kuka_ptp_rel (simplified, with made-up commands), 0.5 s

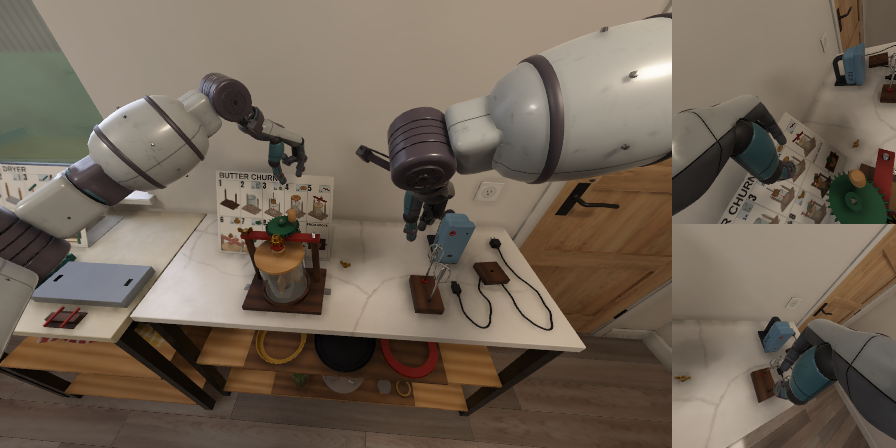R joints 133 40 -119 130 75 -93 132, 552 -153 318, 0 1 -100, 71 -71 0, 10, tips 21 36 154, 23 80 155, 9 54 93. L joints 82 46 -56 97 76 -73 3, 756 175 329, 1 -1 -100, -75 66 -2, 19, tips 21 -30 153, 23 -85 155, 8 -54 93. Torso joints 548. Base. Head 4 41. Camera 140 5 676, 76 5 -65, 6 -100 0

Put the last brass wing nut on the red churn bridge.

R: PTP_REL {A1 0.09, A2 -0.02, A3 0.06, A4 0.00, A5 0.05, A6 -0.06, A7 0.01}
R: GRIP(10.4)
L: PTP_REL {A1 -1.26, A2 -2.90, A3 0.19, A4 -5.29, A5 12.24, A6 -0.77, A7 -24.13}
L: GRIP(9.0)
L: SET_thumb({thumb_x 0.5, thumb_y -2.3, thumb_z -0.4})
L: SET_index({index_x 0.5, index_y 3.4, index_z -0.4})
